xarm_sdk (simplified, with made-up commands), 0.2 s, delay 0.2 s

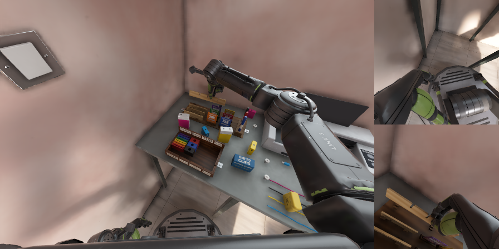R 691 -161 922, 1 1 -100, 86 -50 0, 0, tips 15 42 124, 24 54 125, 6 54 125, -10 40 57, -21 40 52. L 110 187 555, -40 -54 -74, -85 -8 52, 96, tips 15 12 123, 21 -106 124, 4 -106 125, -13 -107 122, -28 -104 102. Base. Head -2 48. Camera 100 -2 1341, 67 -2 -74, -3 -100 0
right.set_servo_cartesian([691.1, -161.1, 922.1, 179.9, -0.7, 59.8])
right.set_gripper_position(0)
right.move_thumb(15.1, 41.6, 123.6)
right.move_index(23.8, 53.7, 125.0)
right.move_middle(6.0, 53.7, 125.0)
right.move_ring(-9.8, 40.0, 57.4)
right.move_little(-21.2, 40.2, 52.2)
left.set_servo_cartesian([109.8, 186.8, 555.1, 144.8, -25.5, -67.8])
left.set_gripper_position(850)
left.move_thumb(15.0, 12.0, 123.1)
left.move_index(21.1, -105.7, 124.2)
left.move_middle(4.0, -106.2, 125.3)
left.move_ring(-12.6, -106.9, 121.5)
left.move_little(-28.2, -104.4, 102.2)
base.move(0.0, 0.0, 0.0)
head.move(-1.9, 47.8)

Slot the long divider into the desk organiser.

right.set_servo_cartesian([619.5, -138.4, 957.0, 179.5, -0.9, 59.8])
right.move_thumb(22.2, 84.9, 93.6)
right.move_index(17.8, 30.2, 112.0)
right.move_middle(4.2, 29.9, 109.1)
right.move_ring(-10.0, 42.2, 56.2)
right.move_little(-21.2, 41.2, 51.3)
left.set_servo_cartesian([109.4, 187.0, 555.5, 144.8, -25.4, -67.8])
base.move(0.0, -0.2, 0.0)
